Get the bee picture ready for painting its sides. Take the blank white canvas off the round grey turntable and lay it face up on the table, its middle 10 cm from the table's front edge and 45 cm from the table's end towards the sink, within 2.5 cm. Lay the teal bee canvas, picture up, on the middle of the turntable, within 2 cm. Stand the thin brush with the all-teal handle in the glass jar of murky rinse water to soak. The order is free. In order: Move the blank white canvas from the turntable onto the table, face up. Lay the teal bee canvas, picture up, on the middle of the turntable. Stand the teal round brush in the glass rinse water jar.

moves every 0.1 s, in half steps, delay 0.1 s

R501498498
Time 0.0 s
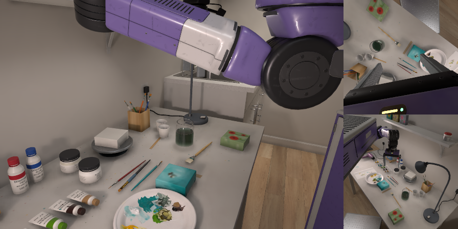C520 R518535437500600500531500405110e465487374

R495502502500498500500
R487508505500494500500
R471522510500490500500
R450536516500484500500
R434546522500476500500
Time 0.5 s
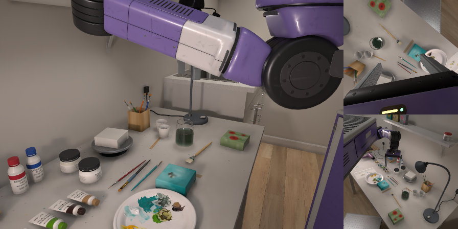C520 R513539439500600500537500407110e464489372

R426552525502472501500
R421556527502472501500
R421556527500472500500
R421556527499472502500
R421556527501472503500
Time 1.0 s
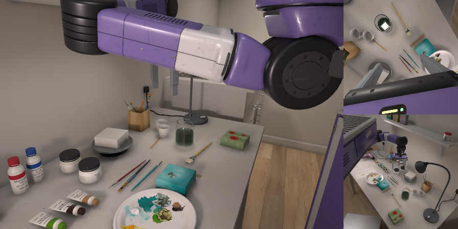C520 R491555446501600499560499420110e461499368

R421556527501472503500
R421556527502472501500
R420556528502472501500
R421556527501472503500
R423556527501472503500
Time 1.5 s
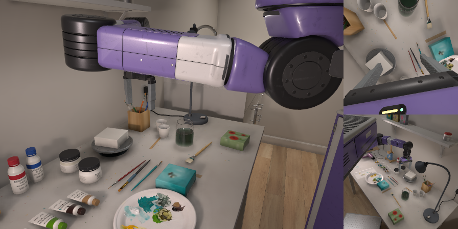C520 R469571453501600499579499439110e460508368

R423556527502472501500
R423560527502472501500
R425564527501472503500
R435564525501474503500
R444560520501476503500
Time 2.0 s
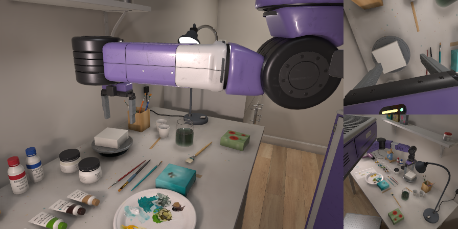C520 R447589460501600499592499462110e461517375

R459546516502480501500
R474530512502488501500
R488514507501494503500
hold
hold
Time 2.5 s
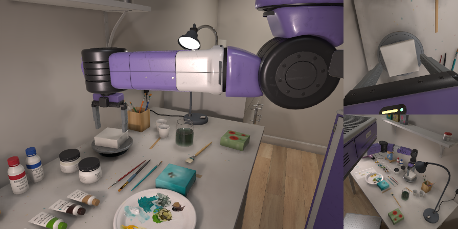C520 R439599463500600499597500474110e463523382

hold
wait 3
R503494499
hold
hold
R500498500
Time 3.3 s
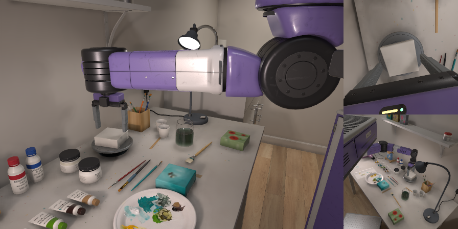C520 R439598463500600500597500474110e463523382

R500508500
R502522501503498499500
R502532501
R501538498500500500500
R503534499
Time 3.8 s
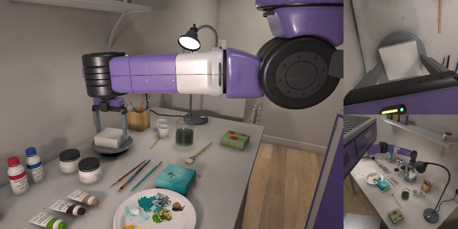C520 R439604463500600500597500475110e463526382

R503526499
R500512500
hold
R501498498
R501498498500500500460
R501496498500500500460
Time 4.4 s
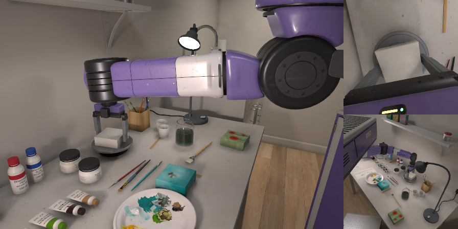C520 R439610463500600500597500474110e464529382

R503496499500500500460
R503496499500500500460
R500496500500500500490
R500496500500500500490
R503496499500500500490
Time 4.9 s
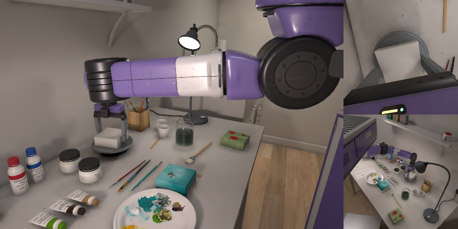C520 R439610463500600500597500474101e464529383

R503496499
hold
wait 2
R503484499
R506472496
R522466491e493490483
